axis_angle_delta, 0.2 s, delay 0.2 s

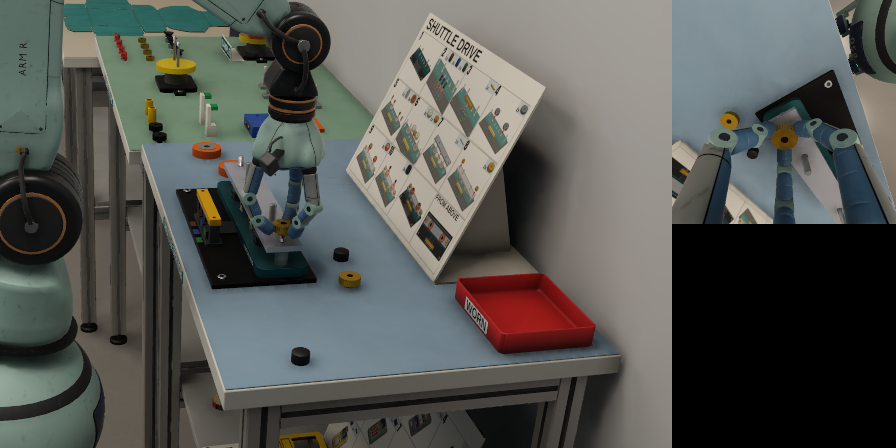R 280 -19 80, 0 0 -100, -49 87 0, 24, tips 0 -19 146, 18 10 146, -17 10 146. Base. Camera -57 -1230 639, 29 87 -40, 96 -29 8

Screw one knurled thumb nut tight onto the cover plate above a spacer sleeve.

position: 0.0 0.0 -0.8; gripper: 0.9; thumb: 0.0 1.4 -0.6; index: -1.7 -1.0 -0.9; middle: 1.6 -1.1 -0.9
